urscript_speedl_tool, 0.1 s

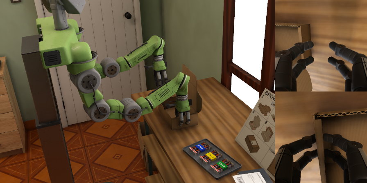R 158 1027 1561, 1 100 0, -20 0 98, 5, tips 18 -11 143, 18 10 142, -18 12 143, -18 -9 142. L 64 931 1848, 5 98 -20, -25 21 95, 30, tips 19 23 146, 18 -23 147, -18 -23 147, -18 23 146. Base. Camera 1842, -4 46 89, 100 8 0

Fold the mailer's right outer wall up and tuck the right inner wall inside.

speedl(in_tool([0.000, 0.000, 0.000, 0.00, 0.00, 0.00]), a=5) # right
rq_move(245) # right
set_thumb([0.000, -0.041, 0.011]) # right
set_index([0.000, 0.056, 0.016]) # right
set_middle([0.000, 0.060, 0.020]) # right
set_ring([0.000, -0.056, 0.016]) # right
speedl(in_tool([0.000, 0.000, 0.000, 0.00, 0.00, 0.00]), a=5) # left
rq_move(194) # left
set_thumb([0.000, 0.000, 0.000]) # left
set_index([0.000, 0.000, 0.000]) # left
set_middle([0.000, 0.000, 0.000]) # left
set_ring([0.000, 0.000, 0.000]) # left
set_base([0.000, 0.000, 0.00])
